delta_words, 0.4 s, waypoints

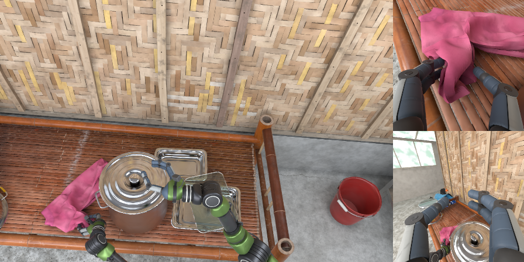R -84 1089 630, -78 -4 62, 63 0 78, 35, tips 0 -27 146, 12 26 147, -12 26 146. L -434 1744 687, -62 64 44, 58 0 81, 54, tips 0 37 146, 12 -34 147, -12 -34 147. Camera 1783, 6 80 60, 100 -7 0

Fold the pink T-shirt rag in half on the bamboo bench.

R right 0 ccw 1 close 1t500499500i500501500m500500500 L left 2 up 11 near 4 open 15t500509500i500490500m500490500
